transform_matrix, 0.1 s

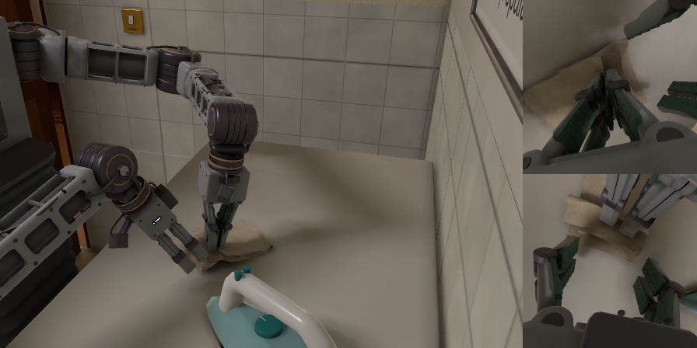R 519 36 47, 31 39 -87, 78 -62 0, 85. L 563 91 46, -14 -12 -98, -76 -62 18, 3. Camera 872 -640 584, -25 85 -46, 96 28 0
right matrix: 0.539 0.782 0.312 0.519 0.679 -0.623 0.389 0.036 0.499 0.002 -0.866 0.047; gripper: 0.085
left matrix: 0.630 -0.764 -0.140 0.563 -0.777 -0.619 -0.115 0.091 0.002 0.181 -0.983 0.046; gripper: 0.003

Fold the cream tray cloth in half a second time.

right matrix: 0.537 0.784 0.311 0.520 0.680 -0.621 0.390 0.036 0.499 0.002 -0.867 0.047
left matrix: 0.662 -0.721 -0.207 0.557 -0.750 -0.637 -0.180 0.090 -0.003 0.274 -0.962 0.041; gripper: 0.006
